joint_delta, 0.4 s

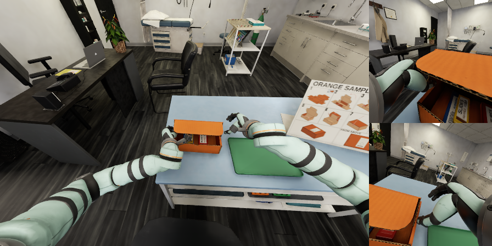R joints 41 54 -36 128 48 -87 117, 513 -150 175, 31 42 -85, 94 -29 20, 55, tips 12 6 104, 18 73 105, 4 73 105. L joints 39 28 -53 116 16 -116 167, 514 84 109, 67 -33 -66, -57 -80 -18, 0, tips 14 -40 102, 18 -56 104, 4 -49 104. Torso joints 233. Base. Head 4 40. Camera 149 6 577, 67 6 -74, 8 -100 -1

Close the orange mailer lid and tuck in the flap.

R644539457415751542224499t500500500i500500500m500500500 L501502499500500503500499t494490495i499507499m500506497 B500500500 E500500
